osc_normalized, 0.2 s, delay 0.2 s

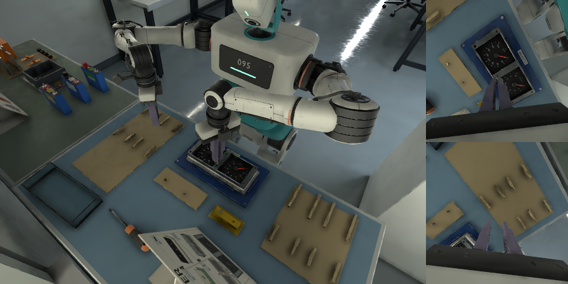R 376 -224 125, 0 0 -100, -69 -73 0, 28. L 362 59 107, 1 1 -100, -93 38 0, 8. Base. Camera 755 340 748, -52 -40 -76, -61 79 1

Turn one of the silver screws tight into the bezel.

[0.000, 0.000, 0.000, 0.000, 0.000, 0.000, 0.56, -0.005, -0.004, 0.001, 0.000, 0.000, 0.000, 1.00, 0.000, 0.000, 0.000]
